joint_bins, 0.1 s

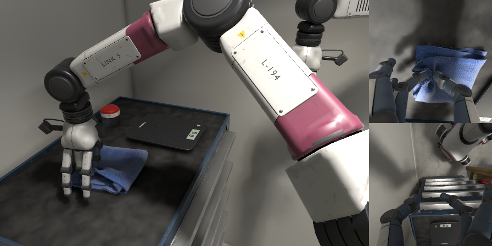R joints 128 22 78 97 -61 -88 -66, 489 -50 1113, 0 0 -100, -73 68 0, 40, tips 0 -30 145, 23 102 129, 0 28 146, -23 102 129. L joints 132 3 -49 82 47 -62 86, 555 504 1002, 7 -4 -100, 83 -56 8, 4, tips 0 13 144, 23 -77 145, 0 -8 145, -23 -78 145. Torso joints 197. Camera -31 522 1425, 80 -36 -48, -41 -91 0

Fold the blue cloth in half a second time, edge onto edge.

128 128 128 128 128 128 128 82 128 128 128 128 128 128 128 128 128 128 128 128 127 130 129 123 125 126 122 0 128 128 128 128 128 128 128 128 128 128 128 128 128
